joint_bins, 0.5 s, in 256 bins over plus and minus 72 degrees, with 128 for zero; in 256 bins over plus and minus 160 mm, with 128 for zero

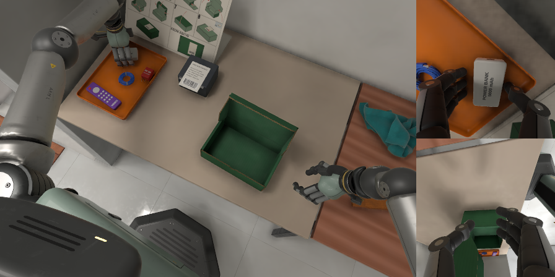R joints 111 63 -118 105 -62 25 -48, 506 -281 126, 0 41 -91, -100 -3 -1, 39, tips 0 -29 145, 23 27 146, 0 27 146, -23 27 147. L joints 91 36 -132 32 -65 35 -48, 632 535 21, 0 -1 -100, 79 62 -1, 69, tips 0 44 145, 23 -42 146, 0 -42 147, -23 -42 146. Torso joints 680. Base. Camera 186 -109 942, 32 17 -93, 53 -85 2

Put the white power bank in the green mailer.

128 128 128 128 128 128 128 78 128 128 128 128 128 128 128 128 128 128 128 128 128 128 128 127 128 129 128 101 128 120 127 128 133 128 128 134 128 128 134 128 128 128 128 128
